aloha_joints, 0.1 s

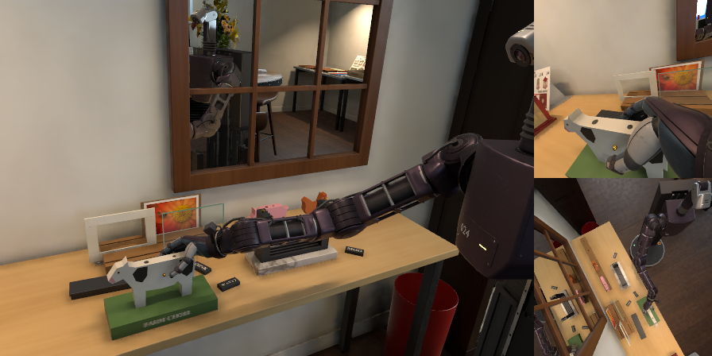R joints 46 19 -40 63 -9 -49 124, 727 -185 132, 73 36 -58, 44 -90 1, 55, tips 8 6 104, 18 73 105, 3 74 105, -10 77 102, -23 78 91. Torso joints 711. Base. Camera 579 636 684, -8 -93 -37, -100 7 6
[0.801, 0.339, -0.696, 1.101, -0.158, -0.856, 2.165, 0.68, 0.008, 0.006, 0.104, 0.018, 0.073, 0.105, 0.003, 0.074, 0.105, -0.010, 0.077, 0.102, -0.023, 0.078, 0.091, 0.711, 0.000, 0.000, 0.000]

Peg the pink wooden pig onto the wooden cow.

[0.788, 0.368, -0.687, 1.181, -0.133, -0.906, 2.143, 0.68, 0.008, 0.006, 0.104, 0.019, 0.073, 0.105, 0.003, 0.073, 0.105, -0.010, 0.077, 0.102, -0.023, 0.078, 0.091, 0.712, 0.000, 0.000, 0.000]
